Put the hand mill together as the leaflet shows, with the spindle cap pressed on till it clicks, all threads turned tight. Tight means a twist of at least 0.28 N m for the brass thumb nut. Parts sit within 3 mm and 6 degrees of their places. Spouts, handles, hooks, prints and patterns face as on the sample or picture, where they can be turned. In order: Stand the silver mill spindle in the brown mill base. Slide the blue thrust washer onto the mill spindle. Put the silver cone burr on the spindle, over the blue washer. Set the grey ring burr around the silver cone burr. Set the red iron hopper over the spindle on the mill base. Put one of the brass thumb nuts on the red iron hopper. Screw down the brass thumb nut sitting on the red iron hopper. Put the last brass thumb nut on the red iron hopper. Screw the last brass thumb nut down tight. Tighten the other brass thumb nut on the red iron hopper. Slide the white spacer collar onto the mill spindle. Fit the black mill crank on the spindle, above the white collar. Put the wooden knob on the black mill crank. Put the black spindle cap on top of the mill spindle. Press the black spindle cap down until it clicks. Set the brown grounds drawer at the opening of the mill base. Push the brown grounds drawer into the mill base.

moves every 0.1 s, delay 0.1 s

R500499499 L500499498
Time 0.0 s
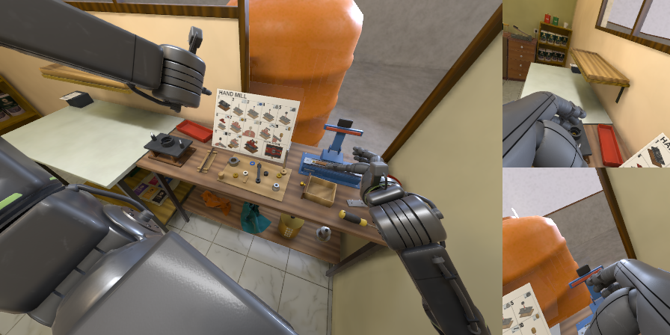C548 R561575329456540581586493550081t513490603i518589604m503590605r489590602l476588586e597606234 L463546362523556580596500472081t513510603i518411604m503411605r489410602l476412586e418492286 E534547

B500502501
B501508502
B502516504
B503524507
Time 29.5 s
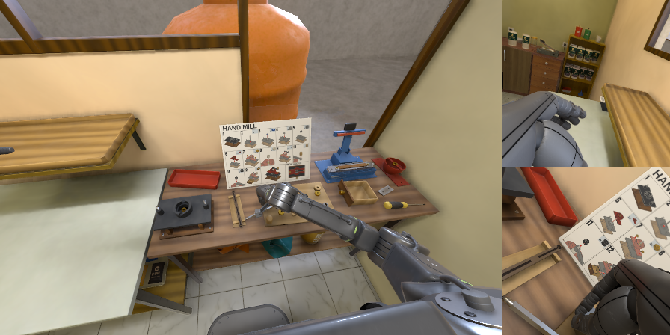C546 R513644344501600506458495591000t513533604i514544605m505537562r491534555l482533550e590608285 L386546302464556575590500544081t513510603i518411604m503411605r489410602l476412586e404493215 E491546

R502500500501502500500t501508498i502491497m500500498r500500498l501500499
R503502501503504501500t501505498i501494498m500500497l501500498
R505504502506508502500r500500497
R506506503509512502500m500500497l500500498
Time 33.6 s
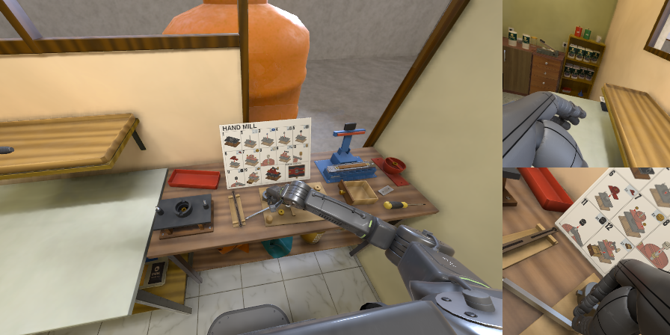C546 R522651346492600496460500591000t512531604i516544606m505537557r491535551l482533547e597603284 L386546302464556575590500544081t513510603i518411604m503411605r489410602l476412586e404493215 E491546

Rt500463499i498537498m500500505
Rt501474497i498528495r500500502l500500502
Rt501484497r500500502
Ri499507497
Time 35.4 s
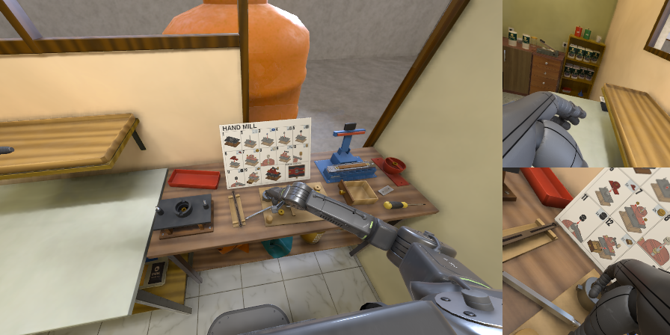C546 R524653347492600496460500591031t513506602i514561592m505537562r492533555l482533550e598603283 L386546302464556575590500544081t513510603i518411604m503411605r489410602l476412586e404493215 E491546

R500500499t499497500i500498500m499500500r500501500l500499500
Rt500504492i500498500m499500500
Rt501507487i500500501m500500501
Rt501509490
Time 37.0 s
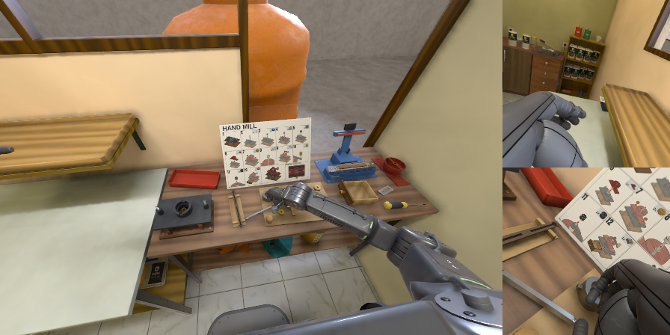C546 R524653347492600496460500591012t514522590i514556591m505536562r492534555l482533550e598603283 L386546302464556575590500544081t513510603i518411604m503411605r489410602l476412586e404493215 E491546

hold
R499502499501499498500i500499500
R498506500503499495500t500504499i501496499m500500499r500500499l501500499
R496513500506498491500t500502500i500499500m499500500r500501500l501500500
R494519501508498489500t500504499i500497499m500500499r500500499
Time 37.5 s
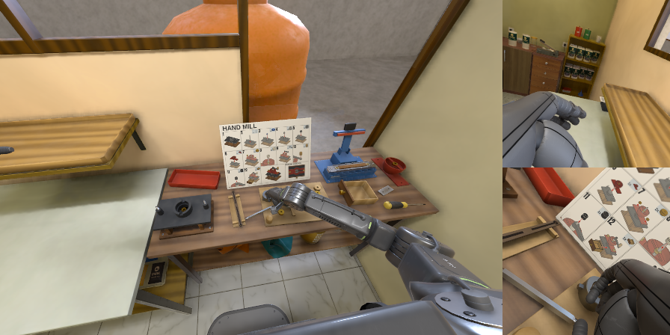C546 R523654347495600498459500591010t514523590i515555591m505537562r492534555l482533550e597603283 L386546302464556575590500544081t513510603i518411604m503411605r489410602l476412586e404493215 E491546

R494522500507498490500t500499501i500501501m500500501r500500501
R496521500505499493500
R498518499
R500515499
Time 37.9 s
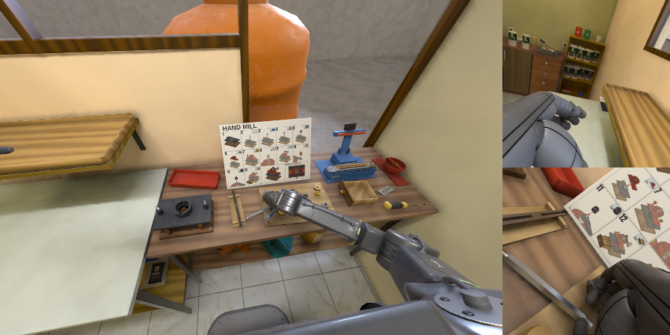C546 R522661347504600504457498590010t514523591i515556592m505536563r492534556l483533550e593607283 L386546302464556575590500544081t513510603i518411604m503411605r489410602l476412586e404493215 E491546

hold
hold
hold
hold
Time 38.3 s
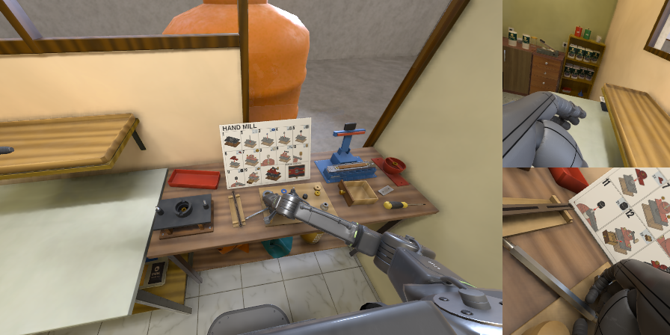C546 R522664347505600505457498590011t514523591i515556592m505536563r492534556l483533550e592608282 L386546302464556575590500544081t513510603i518411604m503411605r489410602l476412586e404493215 E491546

hold
R500500499
R500501499
R500502499
R501503500
R501503500
hold
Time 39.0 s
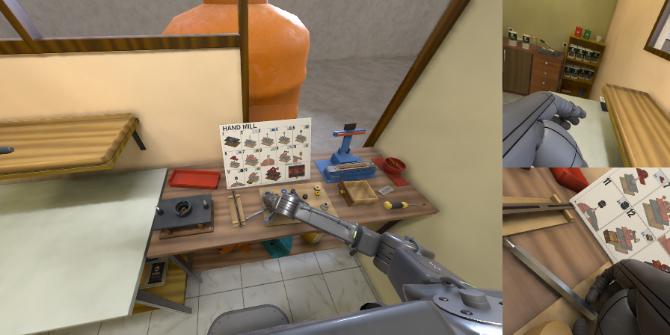C546 R522665347505600505457498590011t514523591i515556592m505536563r492534556l483533550e592608282 L386546302464556575590500544081t513510603i518411604m503411605r489410602l476412586e404493215 E491546

R500502499
R500499499
Ri499500500
hold
hold
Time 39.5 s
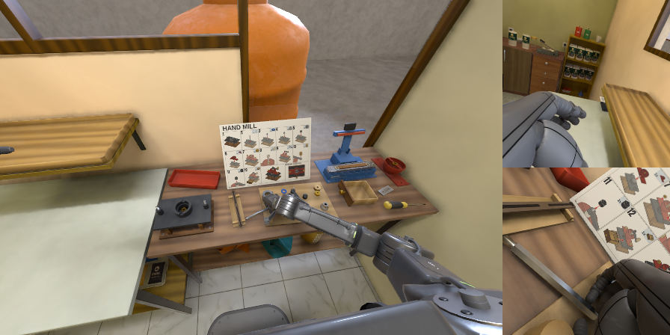C546 R522665348505600505457498590011t514523591i514556592m505536563r492534556l483533550e591608282 L386546302464556575590500544081t513510603i518411604m503411605r489410602l476412586e404493215 E491546

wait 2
Rt500505500i500495500
hold
Ri501495500
Ri501495500
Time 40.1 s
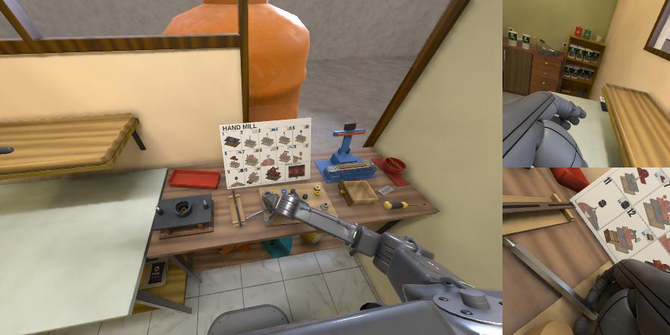C546 R522665347505600505457498590006t514526591i515553592m505536563r492534556l483533550e592608282 L386546302464556575590500544081t513510603i518411604m503411605r489410602l476412586e404493215 E491546

Rt500501500i501495500
R501500499t500501500i500495500
Rt500499499i500499499m500500499r500500499
Rt501502498i501497498m500500498r500500498l500500499
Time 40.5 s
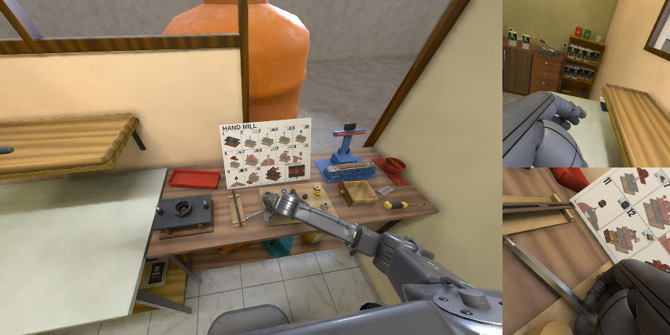C546 R522665348505600505457498590003t514527591i515548592m505536563r492534556l483533550e592608282 L386546302464556575590500544081t513510603i518411604m503411605r489410602l476412586e404493215 E491546

Rm500500497r500500497l500500498
Rt501505498i501495498
Rm500500497r500500498l500500498
R500500499r500500498l500500498
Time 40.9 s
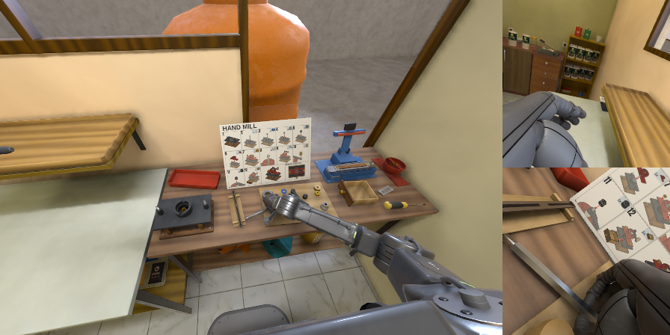C546 R522665347505600505457498590002t515527590i516547591m505536560r492534553l482533548e592608282 L386546302464556575590500544081t513510603i518411604m503411605r489410602l476412586e404493215 E491546

Rm500500497r500500498
Rr500500498l500500498
Rm500500497r500500498
hold
Rr500501498l500501499
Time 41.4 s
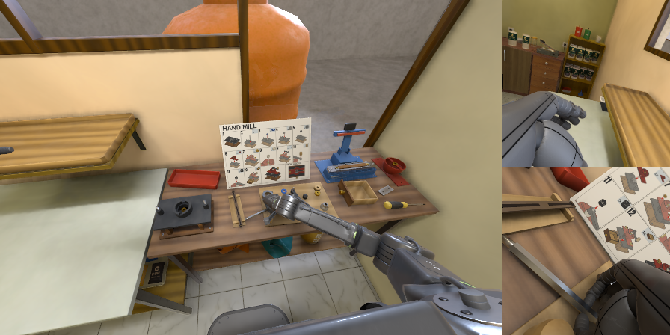C546 R522665347505600505457498590001t515528590i516547591m505537556r492534550l482533545e592608282 L386546302464556575590500544081t513510603i518411604m503411605r489410602l476412586e404493215 E491546

R500501499
hold
R500500499
Rt500504499m500501499r499501499l500500499
hold
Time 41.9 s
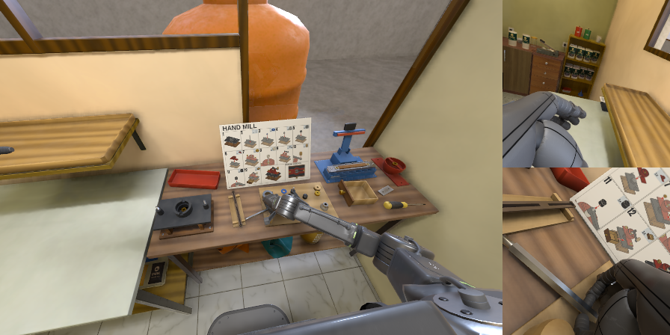C546 R522665348505600505457498590001t515528590i516547591m505537555r492535549l482534544e591608282 L386546302464556575590500544081t513510603i518411604m503411605r489410602l476412586e404493215 E491546

hold
hold
hold
hold
hold
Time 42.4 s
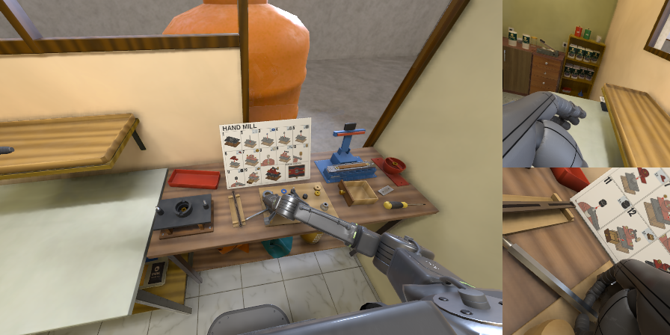C546 R522665347505600505457498590002t515528590i516547591m505538554r491535548l482534544e591608282 L386546302464556575590500544081t513510603i518411604m503411605r489410602l476412586e404493215 E491546

hold
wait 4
R500497499
R500493499
R498485499
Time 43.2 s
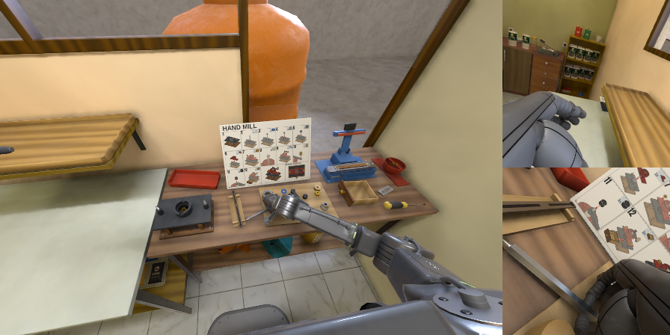C546 R522665347505600505457498590002t515528590i516547591m505538554r491535548l482534544e591608282 L386546302464556575590500544081t513510603i518411604m503411605r489410602l476412586e404493215 E491546

R497477498
R494472497
R492469495
R489470494
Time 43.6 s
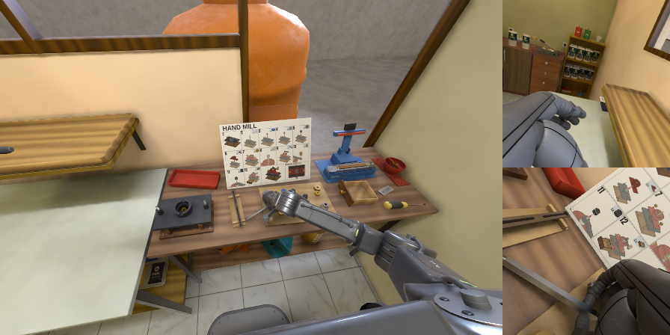C546 R521659347505600505457497590001t515528590i516547591m505538554r491535548l482534544e592607283 L386546302464556575590500544081t513510603i518411604m503411605r489410602l476412586e404493215 E491546

R486470493
R483472492t500504498i500496499
R481474491
R478477489
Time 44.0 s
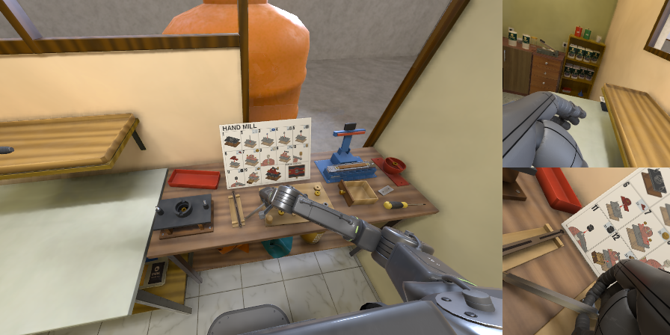C546 R517650345505600505457497590001t514529590i516546592m505538553r491535548l482534544e591607285 L386546302464556575590500544081t513510603i518411604m503411605r489410602l476412586e404493214 E491546

R476480488
R474483487
R473486487
R472489486
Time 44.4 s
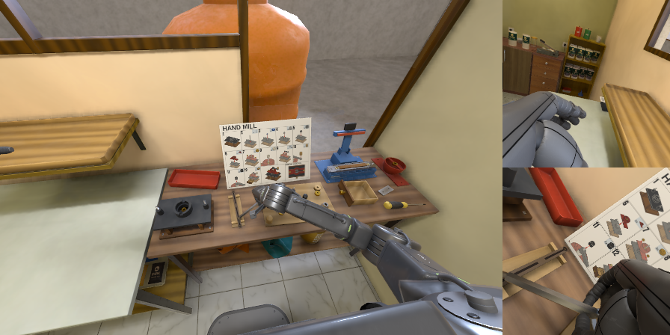C546 R509644342505600505457497590000t514529590i516546592m505538553r491535548l482534544e587608287 L386546302464556575590500544081t513510603i518411604m503411605r489410602l476412586e404493215 E491546

R472490486e478505508
R475486488e483496515
R481482491e494477529
R489482494e501469532
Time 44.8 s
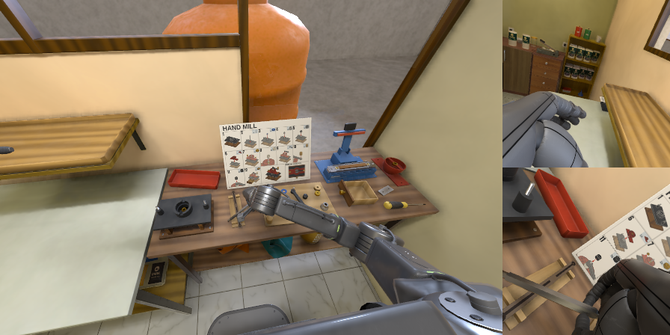C546 R501640338505600505457498590000t514529590i516546592m505538553r491535548l482534544e580609289 L386546302464556575590500544081t513510603i518411604m503411605r489410602l476412586e404493215 E491546

R496485497e505469528
R500490499e505479518
R501494499
hold
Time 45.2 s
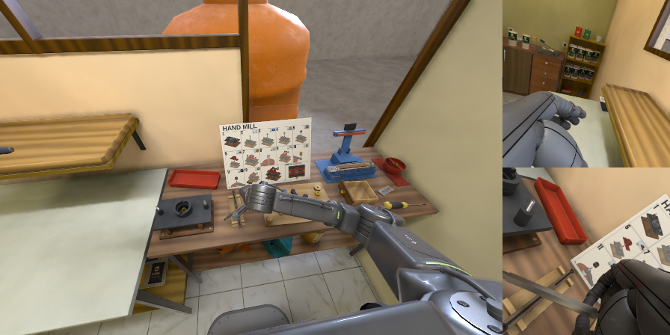C546 R499636337505600506457497590000t514529590i516546592m505538553r491535548l482534544e581601298 L386546302464556575590500544081t513510603i518411604m503411605r489410602l476412586e404493214 E491546

hold
hold
hold
R500496501500498500500
R500492502500496500500e502489507
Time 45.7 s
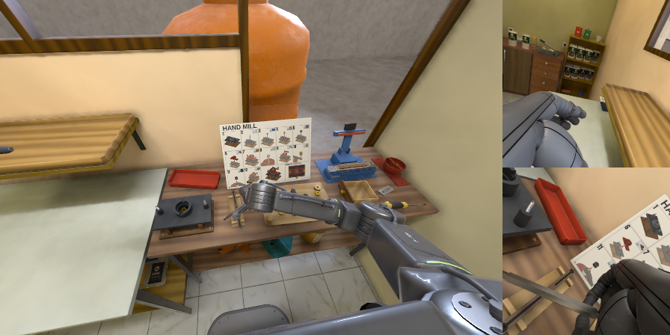C546 R499636337505600505457498590000t514529590i516546592m505538553r491535548l482534544e581600299 L386546302464556575590500544081t513510603i518411604m503411605r489410602l476412586e404493214 E491546

R498485505500492500500e505479514
R497479508499488500500t501504499m500500501r500500501e506469519
R492471512499483499500l501500501e503463523
R487465515499479499500e498462524
